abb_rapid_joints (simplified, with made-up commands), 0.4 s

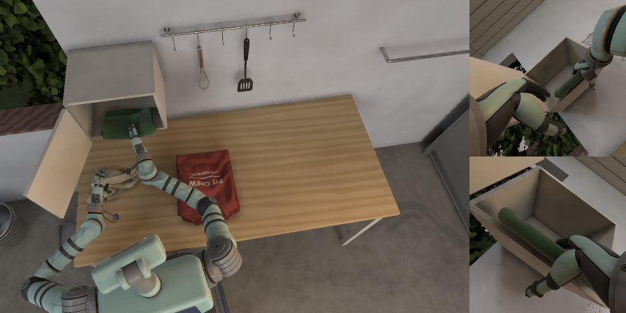R joints 56 11 -36 75 -36 -53 99, 697 -7 1106, 91 11 -41, 42 -6 91, 75, tips 13 -4 104, 18 84 105, 3 84 105. L joints 31 54 -42 123 123 48 -98, 535 149 1074, 87 -29 -41, -38 13 -91, 60, tips 13 -3 105, 18 -76 105, 4 -76 105. Torso joints 281. Base. Camera -152 -208 2335, 44 -14 -89, -30 -96 0
T_ROB_R: MoveAbsJ [56.3,11.4,-36.4,75.5,-36.5,-52.7,98.8], v10, fine, tool0;
T_ROB_R: g_MoveTo 75.3;
T_ROB_R: Set_thumb [12.7,-4.1,104.5];
T_ROB_R: Set_index [17.9,83.6,105.1];
T_ROB_R: Set_middle [3.2,83.9,104.9];
T_ROB_L: MoveAbsJ [30.9,53.8,-41.6,122.8,122.8,48.0,-98.3], v10, fine, tool0;
T_ROB_L: g_MoveTo 59.5;
T_ROB_L: Set_thumb [12.8,-3.5,104.8];
T_ROB_L: Set_index [18.0,-75.5,105.5];
T_ROB_L: Set_middle [3.7,-75.6,105.5];
Set_torso [281.2];
Set_base [0.0,0.0,0.0];

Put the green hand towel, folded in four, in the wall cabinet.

T_ROB_R: MoveAbsJ [55.1,11.3,-36.3,77.9,-35.9,-53.7,97.5], v30, fine, tool0;
T_ROB_R: g_MoveTo 72.9;
T_ROB_R: Set_thumb [12.6,-3.7,104.5];
T_ROB_R: Set_index [17.8,82.1,105.2];
T_ROB_R: Set_middle [4.2,81.0,105.9];
T_ROB_L: MoveAbsJ [31.0,53.8,-41.6,122.7,122.9,47.9,-98.3], v10, fine, tool0;
T_ROB_L: g_MoveTo 60.0;
T_ROB_L: Set_thumb [12.8,-3.1,104.8];
T_ROB_L: Set_index [18.0,-75.8,105.4];
T_ROB_L: Set_middle [3.7,-75.0,105.5];
Set_base [-0.1,0.0,0.0];
